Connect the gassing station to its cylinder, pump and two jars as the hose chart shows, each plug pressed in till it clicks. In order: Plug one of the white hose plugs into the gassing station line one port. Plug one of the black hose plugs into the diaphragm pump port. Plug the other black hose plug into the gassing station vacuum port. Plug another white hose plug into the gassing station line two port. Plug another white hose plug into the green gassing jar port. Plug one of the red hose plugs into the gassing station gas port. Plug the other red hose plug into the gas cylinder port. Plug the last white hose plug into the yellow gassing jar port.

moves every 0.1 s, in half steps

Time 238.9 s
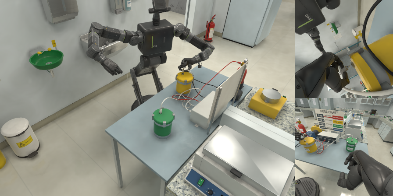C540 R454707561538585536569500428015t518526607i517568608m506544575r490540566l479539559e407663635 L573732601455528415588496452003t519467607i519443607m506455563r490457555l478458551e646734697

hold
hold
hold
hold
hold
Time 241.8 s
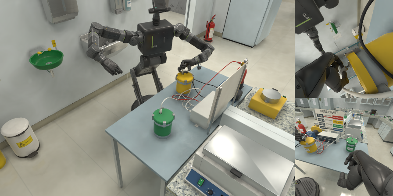C540 R454707561538585536569500428015t518526607i517568608m506544575r490540566l479539559e407663635 L572734599455527415588496453001t518465605i519442607m506455563r490457555l478458551e645734695

L502500506
L505500507
L505500509
L505500509
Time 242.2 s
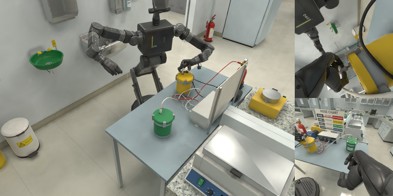C540 R454707561538585536569500427015t518526607i517568608m506544575r490540566l479539559e407663635 L573734600455527415588496452001t518465606i519442607m506455563r490457555l478458551e645734696

L505502509
L505502509
L505504509502500499500
hold
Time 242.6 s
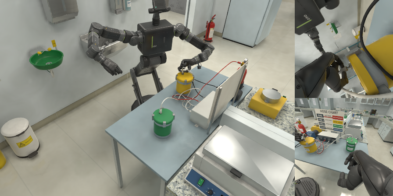C540 R454707561538585536569500427015t518526607i517568608m506544575r490540566l479539559e407663635 L573734601455528415588496453001t517465606i519442608m506455563r490457555l478458551e646734697

L507506506
hold
hold
L504506505
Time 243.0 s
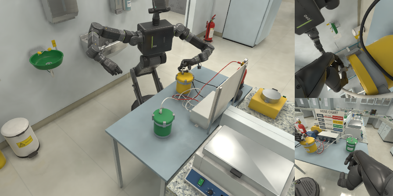C540 R454707561538585536569500427015t518526607i517568608m506544575r490540566l479539559e407663635 L573734601455528415588496453001t517465606i519442608m506455563r490457555l478458551e646734697

hold
hold
L506506504496500501500
L506506504492500503500t505480489i505520485
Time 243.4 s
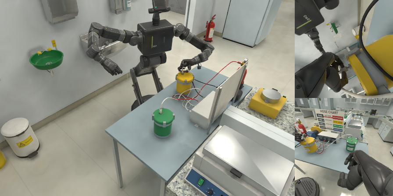C540 R454707561538585536569500428015t518526607i517568608m506544575r490540566l479539559e407663635 L573734601455526414588496453001t516465606i519442608m506455563r490457555l478458551e645734698

L507506506489500506500
L506504504488500507500
L506506504488502507500
L505506502489502506500
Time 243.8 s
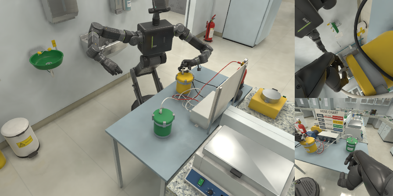C540 R454707561538585536569500428015t518526607i517568608m506544575r490540566l479539559e407663635 L573734601454516413588496452001t517465606i518442608m506455563r490457555l478458551e644738700

L503506503491500505500
L503506503492500503500
hold
hold
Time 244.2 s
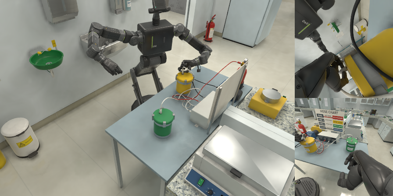C540 R454707561538585536569500428015t518526607i517568608m506544575r490540566l479539559e407663635 L573734601453512412588496453001t517465606i518442608m506455563r490457555l478458551e642741701

hold
L505506502497500503500
L506504504493500505500
L507506506491500505500
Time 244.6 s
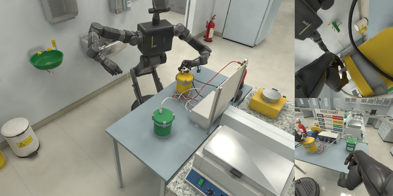C540 R454707561538585536569500427015t518526607i517568608m506544575r490540566l479539559e407663635 L573734601453508412588496453001t517465606i518442608m506455563r490457555l478458551e642742702

L506506504491500503500
L506506504492500503500
L505506502
L505508502499500503500
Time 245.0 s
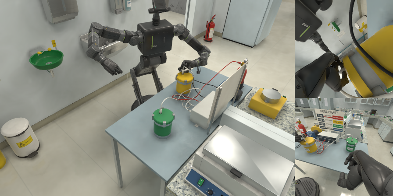C540 R454707561538585536569500427015t518526607i517568608m506544575r490540566l479539559e407663635 L574734602453503412588495453001t518465606i518442608m506455563r490457555l478458551e640744703

hold
L503508503
L503508501501500497500
hold
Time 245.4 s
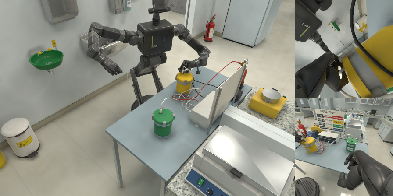C540 R454707561538585536569500427015t518526607i517568608m506544575r490540566l479539559e407663635 L574734602453503412588495453001t517465606i518442608m506455563r490457555l478458551e640745704

hold
hold
L506508500506500504500
L508508499510500509500e502498499
L509512497512500508500
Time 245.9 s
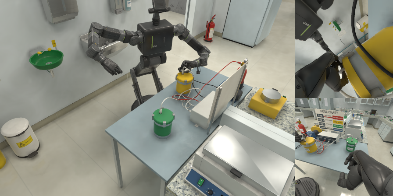C540 R454707561538585536569500427015t518526607i517568608m506544575r490540566l479539559e407663635 L574734601453504412588500453001t517465606i518442608m506455563r490457555l478458551e640744703

L509518497513500506500
L508520497512500504500
L508520499510500505500
L508522497510500505500t504480487i505520486
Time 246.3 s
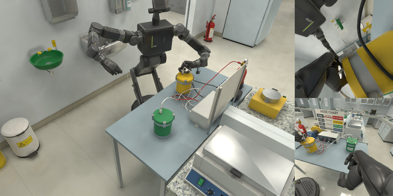C540 R453707561538585536569500427015t518526607i517568608m506544575r490540566l479539559e407663635 L574735601452508412588506453001t516464606i518442608m506455563r490457555l478458551e640744703

L509522497510500505500
L509518497508500505500
L509516497508500505500
L509516497508500504500
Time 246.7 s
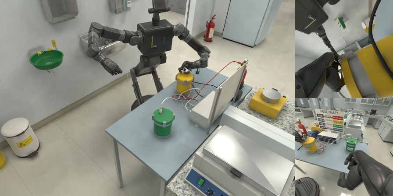C540 R453707561538585536569500427015t518526607i517568608m506544575r490540566l479539559e407663635 L574736601452511413587513453000t515463605i518441608m506455563r490457555l478458551e640745702

L509516497505500502500
hold
hold
hold
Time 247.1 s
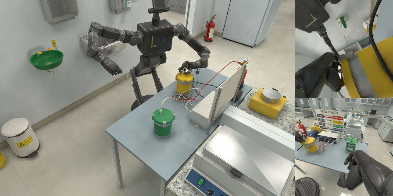C540 R454707561538585536569500427015t518526607i517568608m506544575r490540566l479539559e407663635 L574737601451512414587515453000t515463605i518441608m506455563r490457555l478458551e640745702

L508510499494498496500
L506506500486498492500
L507500502481500488500
L505498502481500490500
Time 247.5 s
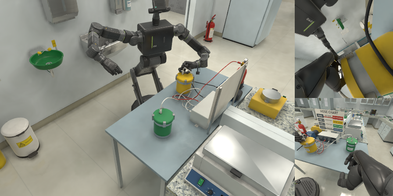C540 R454707561538585536569500427015t518526607i517568608m506544575r490540566l479539559e407663635 L574736601452507413588506452001t517463605i518441608m506455563r490457555l478458551e639745703

L505498502487500494500e489514506
Lt502485491i503517490
L505502502497500499500t500495497i501506497
L505506502t499500500i499500500
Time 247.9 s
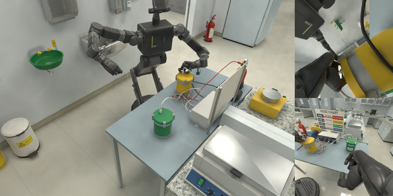C540 R454707561538585536569500428015t518526607i517568608m506544575r490540566l479539559e407663635 L574736601452504412588502452002t517464605i518440609m506455563r490457555l478458551e638747703

Lt499501500i499499500
L504504500t500502500i500499499
Lt501502500i500499499
Lt501506500i500496499m500501502r500501501l500501501
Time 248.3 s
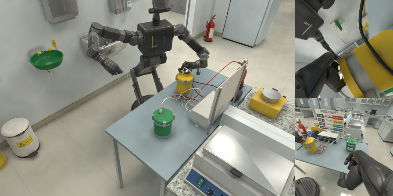C540 R454707561538585536569500428015t518526607i517568608m506544575r490540566l479539559e407663635 L575737601452504412588502452006t517467606i518437609m506455563r490457555l478458551e638747704

Lt500507502i499493499m500501505r500503503
Lt500506502i499493499m500500506r500501505l501502505
Lt500503500i500497499m500500506r500501504l501501504
L506494511m500500506r500501507l501501506
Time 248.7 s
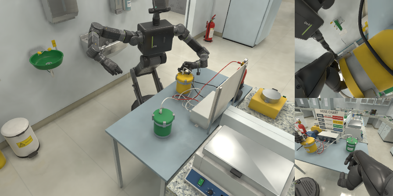C540 R454707561538585536569500428015t518526607i517568608m506544575r490540566l479539559e407663635 L575737601452504412588502452015t517473607i517431607m506456570r490459560l479460555e638747704

L513488529t500501499i500502500m500501505r500501505
L521478552r500500504l500501504
L528468571e516488567
L530454581r500500501l500500501e513486574
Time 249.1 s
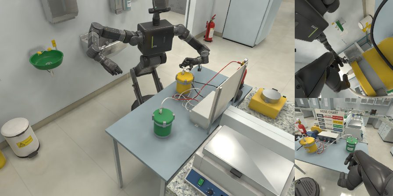C540 R454707561538585536569500428015t518526607i517568608m506544575r490540566l479539559e407663635 L579732612452504412588502453015t517474606i517432607m506457574r490459565l478461560e641745712

L527442584e510486573
L524434583e511480571
L522434577e506484562
L519436570e501486555
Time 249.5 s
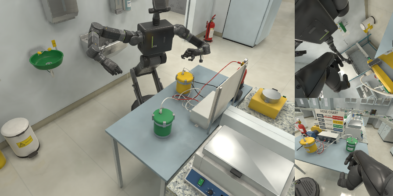C540 R454707561538585536569500427015t518526607i517568608m506544575r490540566l479539559e407663635 L583719629453504412588502453015t517474606i517432607m506457574r490460566l479461560e643741727

L517442562e500488547
L514452550e493498533
L511462536e491506521
L508474523e493504511
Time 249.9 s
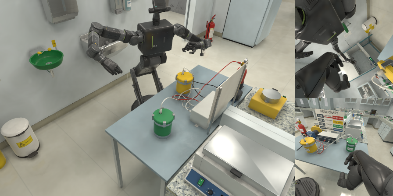C540 R454707561538585536569500427015t518526607i517568608m506544575r490540566l479539559e407663635 L586710638452504412588502452015t517474606i517432607m506457574r490460566l479461560e642740734

hold
hold
L502500499
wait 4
L503500497
